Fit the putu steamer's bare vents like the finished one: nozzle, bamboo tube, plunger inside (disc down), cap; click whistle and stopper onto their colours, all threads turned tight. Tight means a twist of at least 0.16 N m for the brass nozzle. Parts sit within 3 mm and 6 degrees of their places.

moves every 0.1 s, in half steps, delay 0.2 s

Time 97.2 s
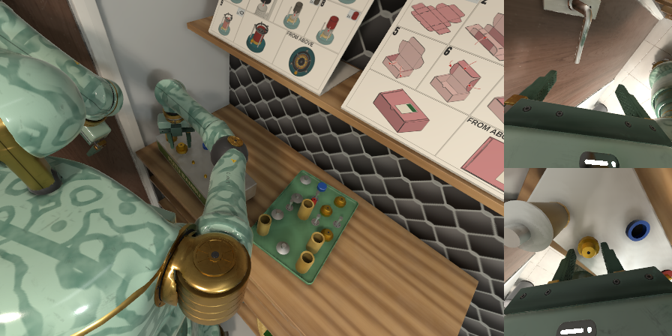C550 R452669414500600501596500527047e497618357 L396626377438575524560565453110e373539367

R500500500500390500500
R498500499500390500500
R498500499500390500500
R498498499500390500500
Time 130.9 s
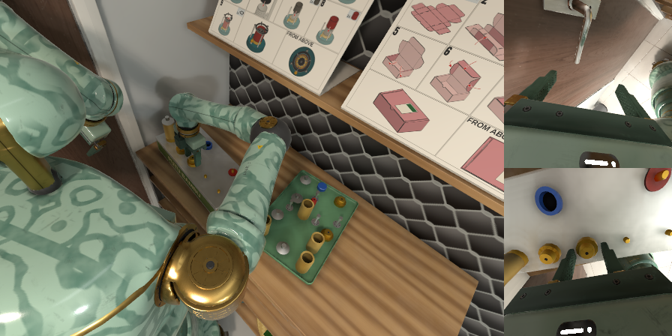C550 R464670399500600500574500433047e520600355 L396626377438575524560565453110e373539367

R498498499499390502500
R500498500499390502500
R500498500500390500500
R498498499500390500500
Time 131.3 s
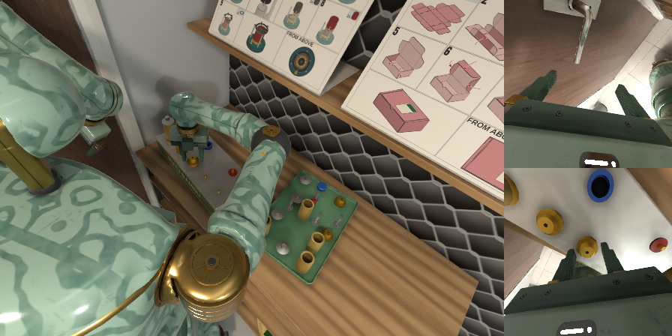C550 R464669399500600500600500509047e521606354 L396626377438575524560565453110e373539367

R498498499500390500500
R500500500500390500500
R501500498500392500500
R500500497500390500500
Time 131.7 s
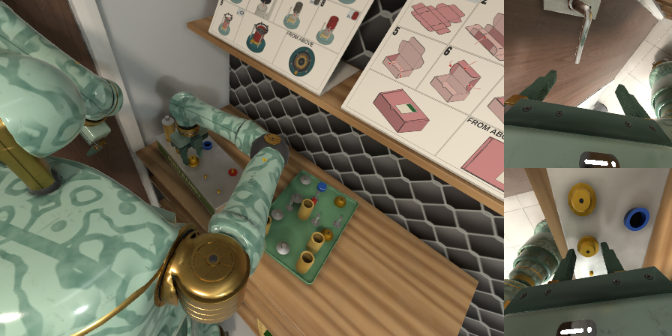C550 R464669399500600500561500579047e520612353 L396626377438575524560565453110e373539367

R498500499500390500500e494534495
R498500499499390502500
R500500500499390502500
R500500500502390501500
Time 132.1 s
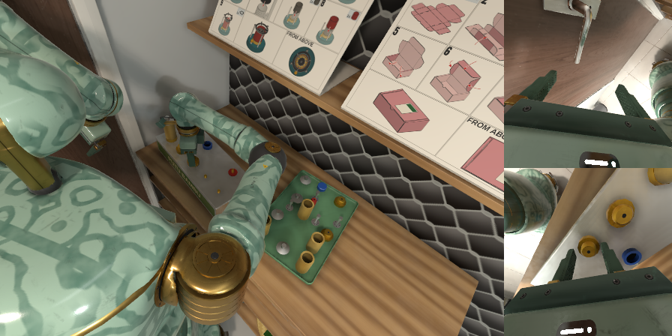C550 R464669399500600500474500596047e519620352 L396626377438575524560565453110e373539367

R498500499502392501500
R498500499500390500500
R500500500500390500500
R500500500500390500500e488530493
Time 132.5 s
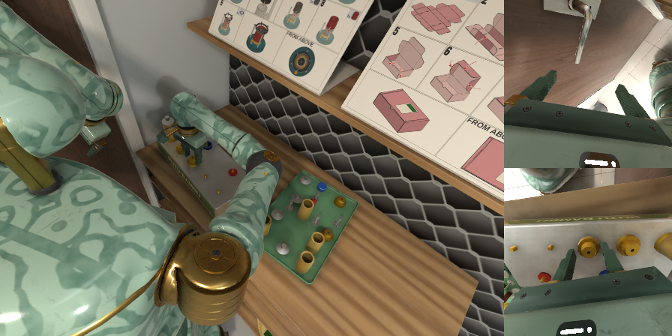C550 R464669399500600500417500555047e518624352 L396626377438575524560565453110e373539367

R500500497500390500500
R500500497500388500500
R500500500500390500500
R500500500499390502500
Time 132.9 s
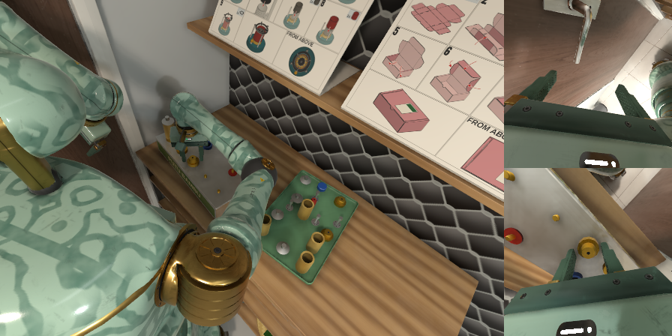C550 R464669399500600500403500477047e516630350 L396626377438575524560565453110e373539367

R500500500499392502500e482528490
R498500499502390501500
R498500499502390501500
R498500499500420500500
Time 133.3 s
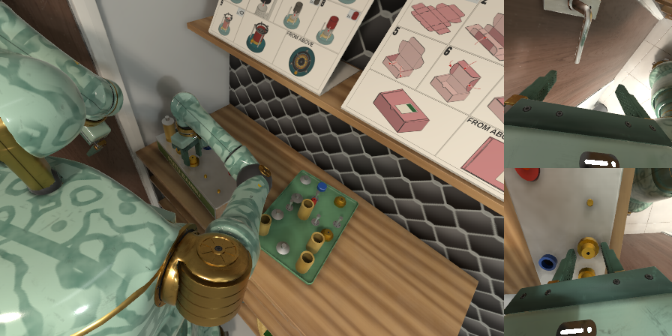C550 R464669399500600499451500413047e513635349 L396626377438575524560565453110e373539367

R500500500500464500500
hold
R501498498
R500498497500500500460
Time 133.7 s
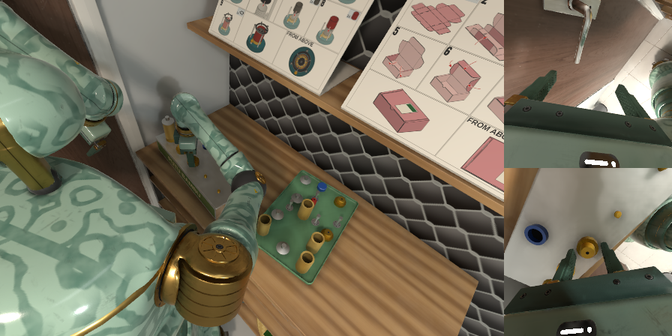C550 R464670399500600500506500400047e510638348 L396626377438575524560565453110e373539367

R498498499500500500460
R500500500498500499468
hold
R498500499500502500500
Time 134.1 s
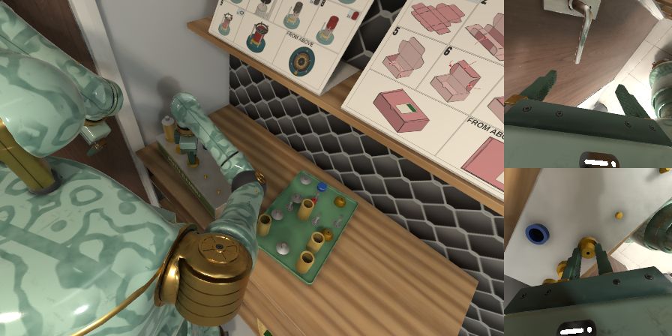C550 R464670399500600500507500400026e510638348 L396626377438575524560565453110e373539367

R498500499500530500500
R498500499500574500500e509488505
R498500499500602500500
R498500499500610500500
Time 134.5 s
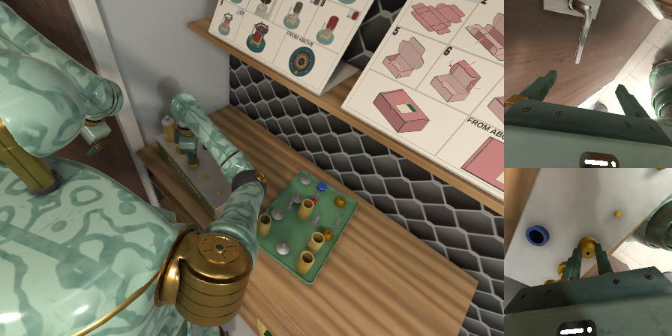C550 R464670399500600500498500400026e511637348 L396626377438575524560565453110e373539367

R498500499500612500500
R500500500498612499500e513478506
R500500500498612499500
R500500500501612498500
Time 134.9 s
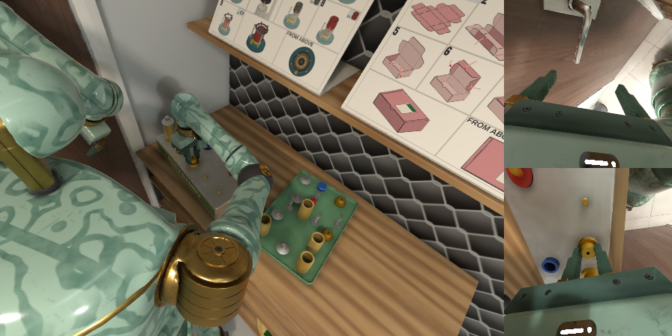C550 R464670399500600500421500439026e515631350 L396626377438575524560565453110e373539367

R500500500501612498500
R500500500500612497500
R501500498500610497500e506480505
R501500498500612497500
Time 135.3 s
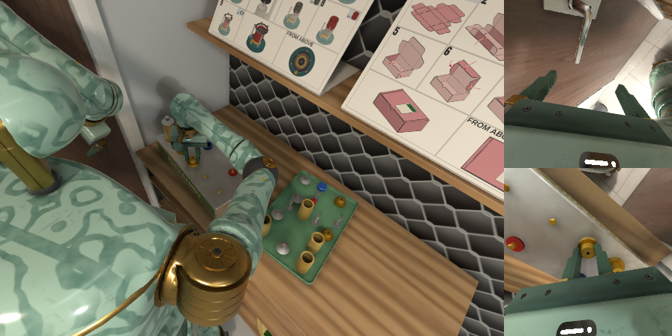C550 R464670399499600500400499508026e517627351 L396626377438575524560565453110e373539367

R501500498500612497500
R501500498500612497500
R501500498498612499500
R501500498498612499500
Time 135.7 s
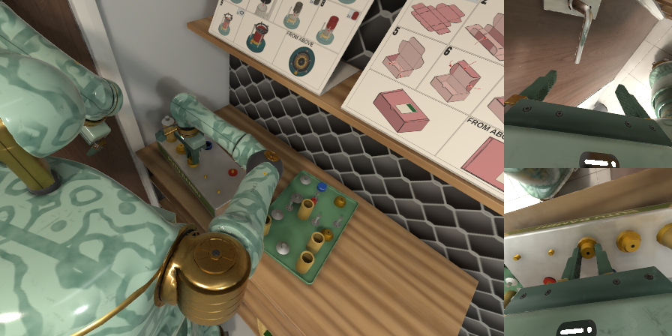C550 R464670399499600501439499579026e519622352 L396626377438575524560565453110e373539367

R501500498498614499500
R503500497498612499500
R503500497498610499500e503478503
R503500497498612499500
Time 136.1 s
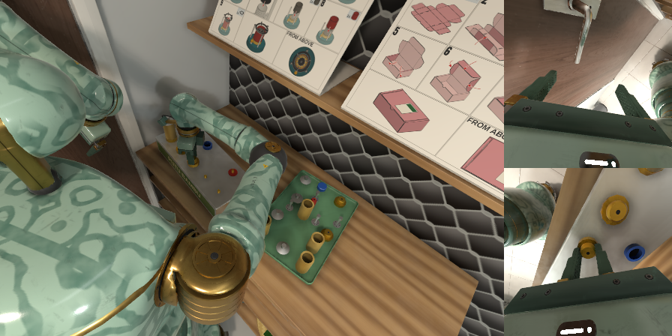C550 R464670399499600501528499596026e521615353 L396626377438575524560565453110e373539367

R503500497498612499500
R503500497498612499500
R503500497498612499500
R503500497498612499500
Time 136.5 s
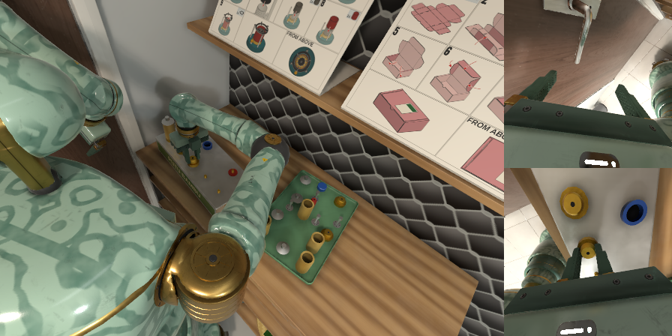C550 R464670399500600501590500543026e521609354 L396626377438575524560565453110e373539367

R503500497498612499500
R503500497498612499500
R503500497498612499500
R503502497498610499500
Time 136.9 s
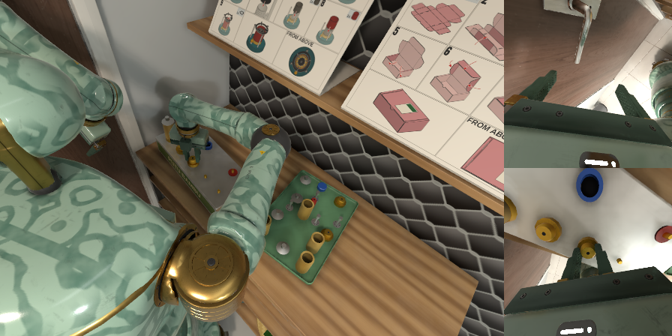C550 R464670399500600501592501462026e520602354 L396626377438575524560565453110e373539367

R503502497498612499500
R503502497498612499500
R503500497498584499500
R503500497498538499500
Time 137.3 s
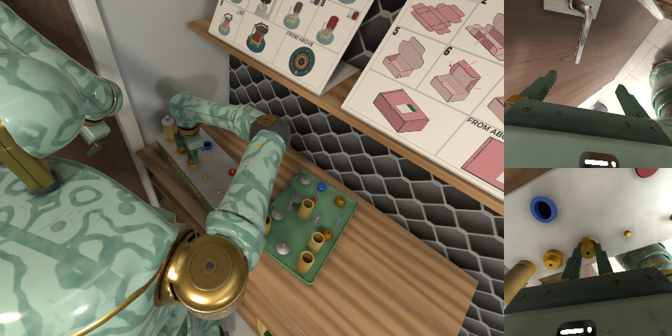C550 R464670399499600501533501406026e518595355 L396626377438575524560565453110e373539367

hold
hold
R501498498500500500500
hold
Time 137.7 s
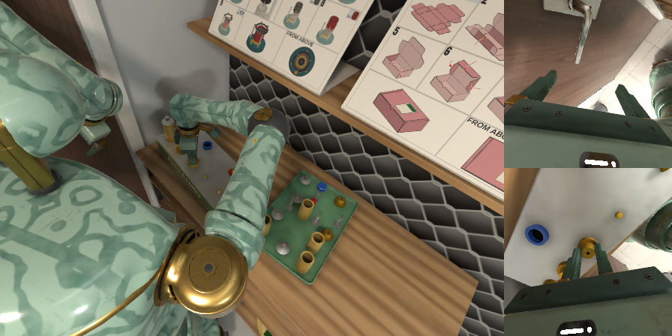C550 R464670399499600501506501400026e518594355 L396626377438575524560565453110e373539367

hold
hold
R501498498500500500500
hold
hold
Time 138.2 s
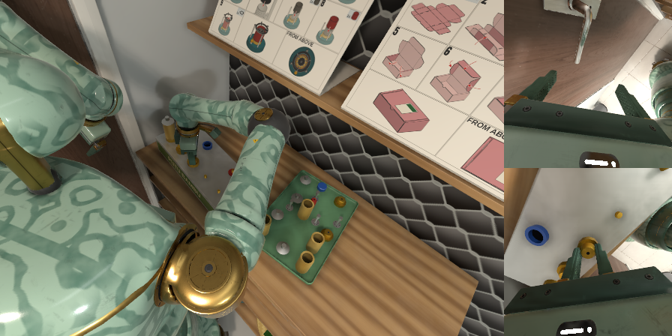C550 R464670399499600501505501400026e518594355 L396626377438575524560565453110e373539367

hold
R501498498500498500521
hold
hold
hold
